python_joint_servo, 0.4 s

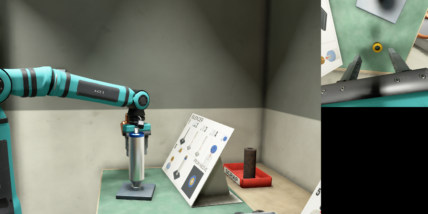R joints -31 -8 111 0 78 -79, 495 258 938, 0 -1 -100, -94 -34 0, 65. Camera 396 -983 1268, 16 98 -11, 99 -16 1
arm.servo_j([-0.537, -0.146, 1.929, -0.004, 1.361, -1.379])
arm.gripper.move(0.065)

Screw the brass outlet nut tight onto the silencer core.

arm.servo_j([-0.583, -0.125, 2.045, -0.004, 1.220, -1.561])
